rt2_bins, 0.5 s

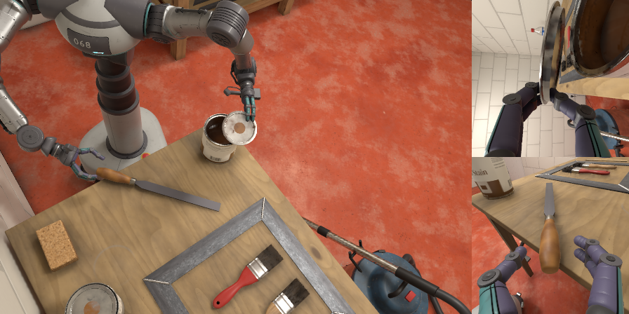R 409 91 850, 7 92 -38, 100 -7 1, 48, tips 0 -30 96, 8 29 97, -8 30 97. L 218 471 947, 97 22 -10, -10 -2 -99, 0, tips 0 1 95, 8 -6 97, -8 -6 97. Camera 803 373 1772, -48 8 -87, -14 98 17

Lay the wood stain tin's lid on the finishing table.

0 126 104 152 128 128 128 106 128 128 128 128 128 128 128 128 128 192 159 126 128 158 89 255 128 129 131 128 129 128 128 128 127
